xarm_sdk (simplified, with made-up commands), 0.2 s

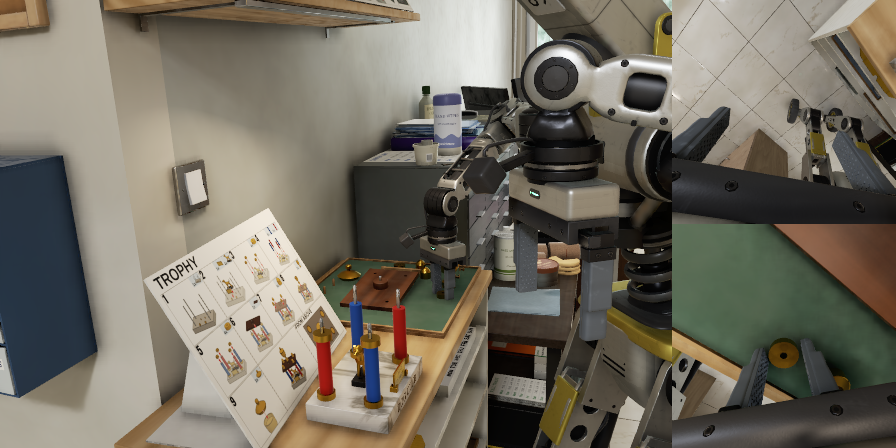R 194 -400 22, 0 0 -100, 28 -96 0, 36. L 342 344 305, 0 0 -100, 0 -100 0, 110. Base. Camera 629 843 535, -15 -96 -25, -98 17 -6
right.set_servo_cartesian([194.1, -399.9, 21.8, -180.0, 0.0, 16.1])
right.set_gripper_position(282)
left.set_servo_cartesian([342.0, 343.7, 304.6, 180.0, 0.0, 0.1])
left.set_gripper_position(850)
base.move(0.0, 0.0, 0.0)

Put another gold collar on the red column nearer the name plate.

right.set_servo_cartesian([194.2, -399.9, 21.8, -179.9, 0.1, 16.2])
right.set_gripper_position(147)
left.set_servo_cartesian([341.8, 343.7, 304.9, 180.0, 0.0, 0.1])
